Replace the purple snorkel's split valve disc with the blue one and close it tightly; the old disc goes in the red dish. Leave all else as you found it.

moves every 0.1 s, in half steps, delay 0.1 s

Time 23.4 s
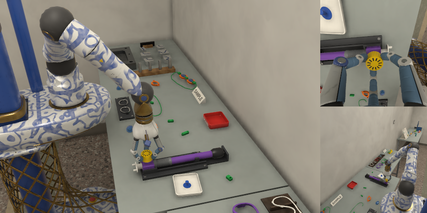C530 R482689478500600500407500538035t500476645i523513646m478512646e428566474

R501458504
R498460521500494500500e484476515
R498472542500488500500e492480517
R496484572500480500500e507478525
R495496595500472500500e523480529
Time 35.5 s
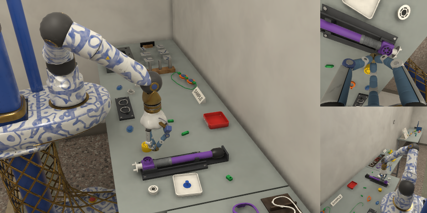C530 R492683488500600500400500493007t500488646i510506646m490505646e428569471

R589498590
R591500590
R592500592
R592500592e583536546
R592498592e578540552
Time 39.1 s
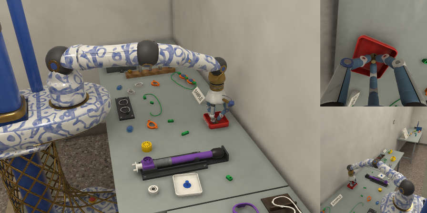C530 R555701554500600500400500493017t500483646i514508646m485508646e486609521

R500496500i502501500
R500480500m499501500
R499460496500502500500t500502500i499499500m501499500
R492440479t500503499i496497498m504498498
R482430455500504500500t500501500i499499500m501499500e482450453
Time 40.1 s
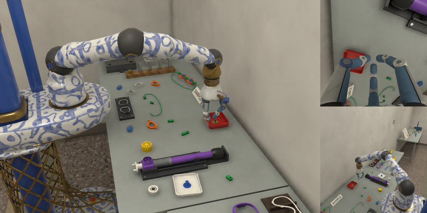C530 R545683528500600501400500501015t500484646i513508645m487508645e475592501

R450500373498512501500e443480429
R452500372499510502500
R452500374501510502500i502501501m498501501
R453500376501512502500
R451500377500512500500
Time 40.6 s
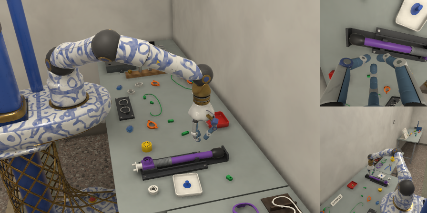C530 R531683492500600501401500512018t500483647i515509647m485509646e459586481

R452506374498512501500
R453510376498510501500e451516456
R457522390500510500500
R464532408500510500500
R478536442498508501500
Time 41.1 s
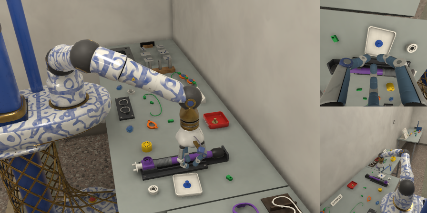C530 R518686460500600501403500523019t500483647i515509647m485509647e446589469

R490532474498506501500
R495522491
R499512498
hold
hold
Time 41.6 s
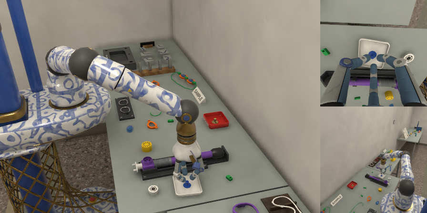C530 R516693454500600500403500526019t500483647i515509647m485509647e444594466

hold
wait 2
R501516510
R501530518
R500532515
R502526506t500504500i498499500m502499500
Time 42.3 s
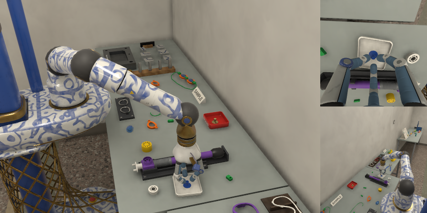C530 R516697456500600500403500526019t500483647i515509647m485509647e446595466

R501518502t500506500i496498500m504497500
R500512500t500506500i496497500
Rt500506500i496497500m504497500
Rt500506500i495497500m505497500
Rt500503498i496498498m504498498
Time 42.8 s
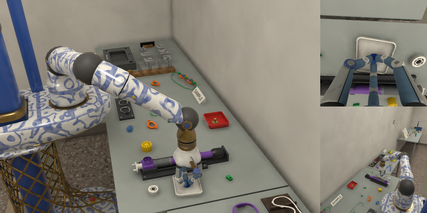C530 R517701456500600500403500526009t500489648i512507647m488507647e447598466

Rt500507495i491495494m509495494
Rt500511493i486492491m514492491
Ri486492491m514492491
hold
hold
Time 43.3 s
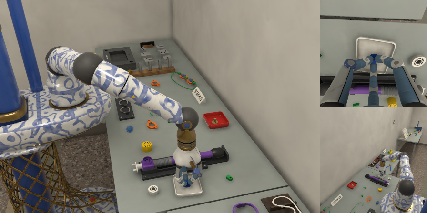C530 R517701456500600500403500526007t500490646i510506646m489506646e447598466

R500492500i487493492
R498480501m513493492
R490460507500498500500
R475444516500494500500e468456497
R450442534500488500500
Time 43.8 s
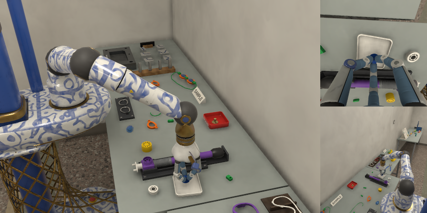C530 R515694457500600500403500525007t500490646i510506646m490506646e445594466

R423452550501484502500
R408468561501482502500
R402482565502480501500
R411490560502480501500
R425496549502482501500
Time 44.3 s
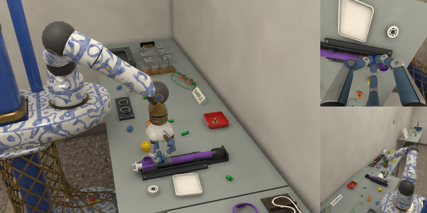C530 R493685472500600499400501509007t500490646i510506646m490506646e429575468

R448500534502482501500e468482503
R467500522502482501500e479494498
R483500513501486502500e489498497
R492500507501492502500e495500497
hold
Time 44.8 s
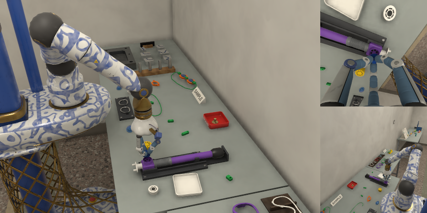C530 R482685479500600500400500494007t500490646i510506646m490506646e421569469

R498500501
hold
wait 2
R505510494
R510518491499498498500
R507520494
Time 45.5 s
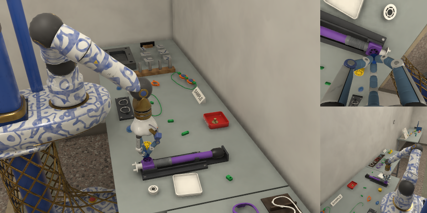C530 R482686479499600500400499493007t500490646i510506646m490506646e421570469

R501516498
R500512500
R500510500
hold
hold
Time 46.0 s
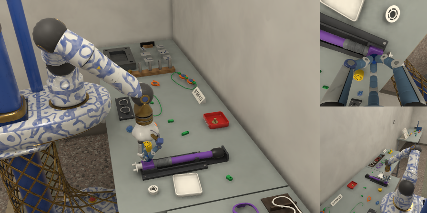C530 R483690478500600500400500492007t500490646i510506646m490506646e423572467

R500500500
hold
Rt500508496i490495494m510495494
Rt500503499i496498498m504498498
Rt500499500i501500500m499500500
Rt500499500i501500500m499500500
Rt500498500i501501500m499501500
Rt500498500i502501500m498501500
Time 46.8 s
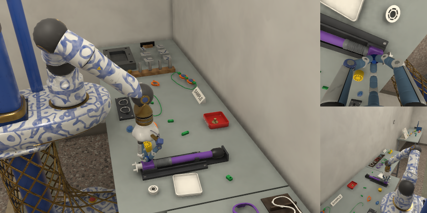C530 R483690478500600500400500492010t500488647i512507647m488507647e424572467

Rt500496500i503502500m497502500
hold
Rt500496500m499501500
hold
hold
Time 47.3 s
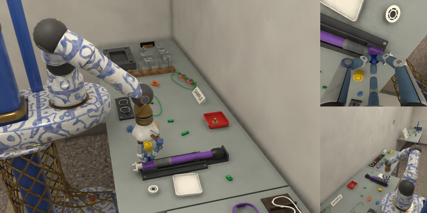C530 R483690478500600500400500492018t500484647i515509647m485508647e423572467

hold
R500484500
R501472496t500498500i502501500m498501500
R505472474500504500500t500492500i507504500m493504500
R511478445500512500500t500488500i510506500m489506500
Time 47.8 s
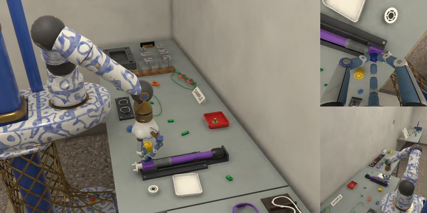C530 R483686477500600500400500493021t500481647i516509647m485509647e422571468

R516492412500518500500i509505500e477536471
R520508392500524500500e473572452
R517534403500528500500e489574457
R512554434500526500500
R507552467498520501500
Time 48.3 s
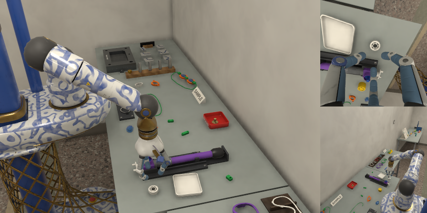C530 R487689453500600501401500514043t500470647i526515647m474515647e417583460

R502538487498514499500
R499522498
R501510502
R501504502
hold
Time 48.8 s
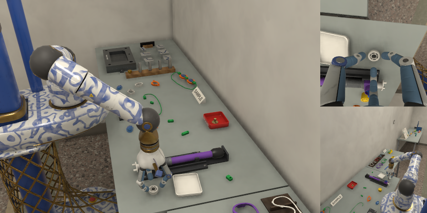C530 R488697450501600500402501522044t500470647i526515647m474515647e420589458

hold
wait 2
R500512500501500502500
R500524500
R500526500
R498520501498502501500t500504500i497499500m502499500
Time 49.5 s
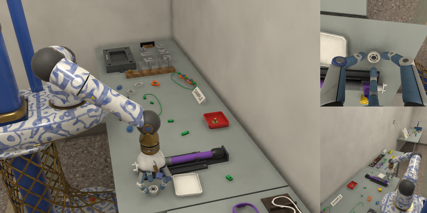C530 R488700450500600501402500522044t500470647i526515647m474515647e421590458

R498514501t500506500i495498500m504498500
R500508500500500500500t500506500m504498500
Rt500506500i496497500m504498500
Rt500506500i496497500m504498500
R500500500t500506500i496497500m504498500
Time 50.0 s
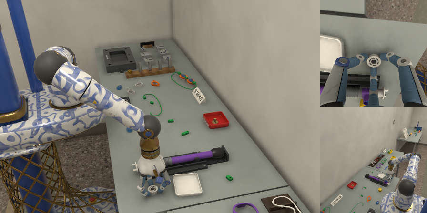C530 R487703450499600500403499522033t500477647i521513647m478513647e423592457

Rt500502499i498499499m501499499
R500500500t500505497i494496497m506496497
R500492500t500508496i490494495m510494495
R501480502t500509496i488493495m511493495
R498458509500496500500i489493495e485476505
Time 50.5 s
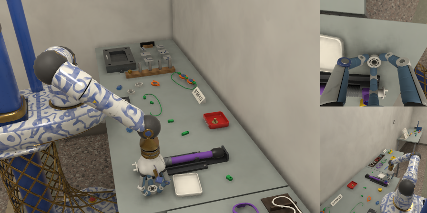C530 R487703450500600500403499522029t500480647i520512647m480512646e422592458

R496438522500492500500e480462510
R491432553500488500500e478446519
R485440582500482500500
R481462591501480502500
R484482586502480501500
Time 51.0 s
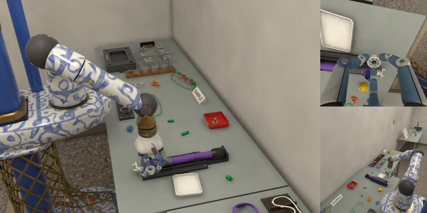C530 R485688462500600499401500513028t500480647i519511646m480512646e418579462

R488492566502480501500
R492498544502480501500
R497500526502484499500
R498500513502490499500
R497500505
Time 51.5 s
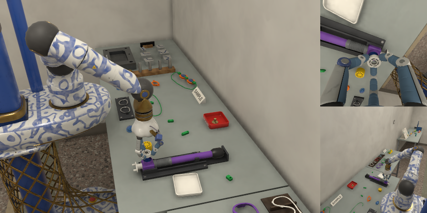C530 R482685477500600500400500495028t500480647i519511646m480512646e419574465

hold
hold
hold
hold
R502506499
R504514499500498500500
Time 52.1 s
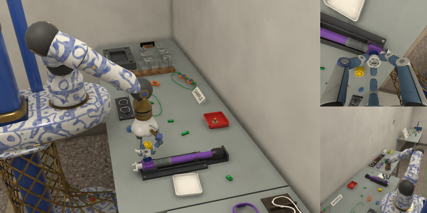C530 R482685478500600500400500493028t500480647i519511646m480512646e418574465

R504520499
R502522499e508516491
R500518500e504514493
R500512500498500501500e508508498
R501506504494500502500
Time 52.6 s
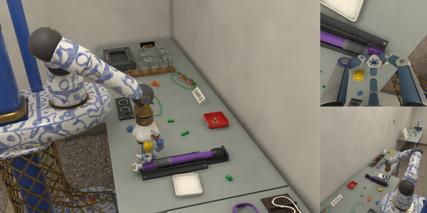C530 R483691478500600500400500492028t500480647i519511646m480512646e420577464

R502502506492500500500
R497500503494500495500
R494500500502500491500
R494500495508500493500
R498498492512500498500
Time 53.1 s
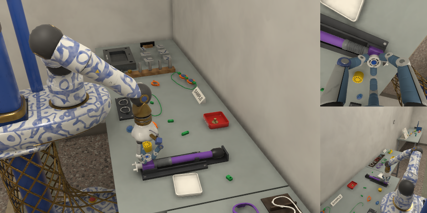C530 R482691478503600498400503492028t500479647i519511646m480511646e421576464

R502500493510500505500m511495496
R505500496505500509500
R508500500499500511500
R507498504492500509500
R502500508488500503500
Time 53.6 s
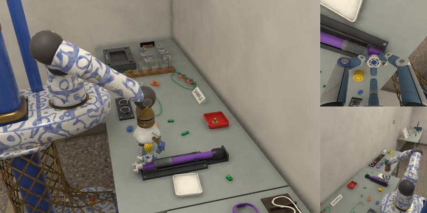C530 R483691477497600502400497492028t500479646i519511646m480512646e421579463

R498500509491500497500
R497500503498500494500
R497500497505500494500
R499500496505500496500
hold
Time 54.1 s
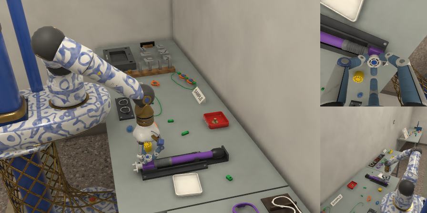C530 R483691478500600499400500493028t500480646i520511646m480512646e422577464

hold
Rt500506497i491495496m508495496
Rt500502499i497498499m503498499
Rt500499500i501500500m499500500
Rt500499500i501501500m499501500
Rt500498500i502501500m498501500
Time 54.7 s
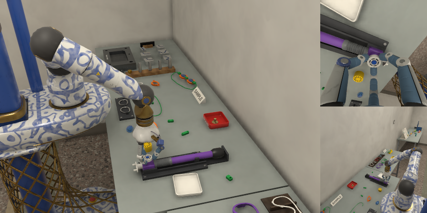C530 R483691478500600500400500493030t500479647i520511647m479512646e421577464

Rt500498500i502501500m498501500
Rt500494500i505503500m495503500
R498498501t500494500i504502500m496502500
R498486501t500495500i503502500
R499474504m499500500
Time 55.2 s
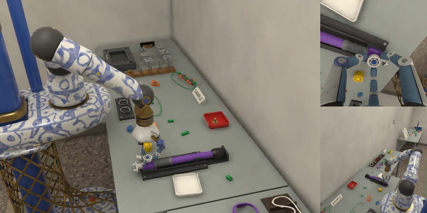C530 R483691478500600500400500493041t500473647i525514647m475515647e421577464

R500474527t500495500i504502500m497502500
R498478557i503502500m497502500
R494488593e528478523
R494500619e546482528
R492520613e560494526
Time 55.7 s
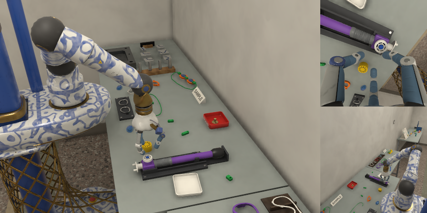C530 R482685490500600499400500493050t500467647i528516647m472517647e423571468

R494534592
R496538556
R499534523
R498522507
R500510500
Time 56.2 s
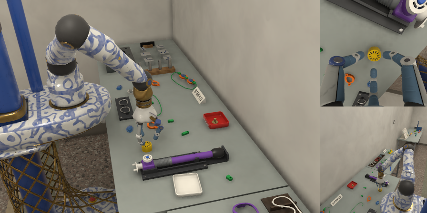C530 R481694510500600500400500493051t500466647i529517647m471517647e438573473

hold
R500500500
hold
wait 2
R496512501
R494526500501500502500
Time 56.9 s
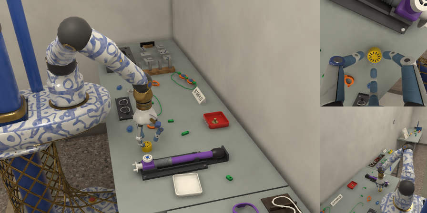C530 R480695511500600500400500493051t500466647i529517647m471517647e439574473

R496530499
R498526501t500503500i497498500m502498500
R500518500t500505500i495497500m504497500
R500510500t500505500m504497500e502512493
Rt500505500i495497500m505498500
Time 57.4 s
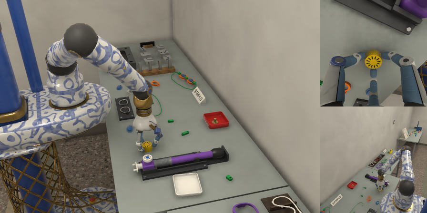C530 R480702511499600500400499493044t500470647i526515647m473515647e442578472

R500500500t500505500i495497500m505498500
Rt500503500i498499500m505498500
Rt500505498i493496497m507496497
Rt500515494i480489490m518489491
R500492500t500524488i470483481m528483482
R499480498t500526487i469482479m530482480
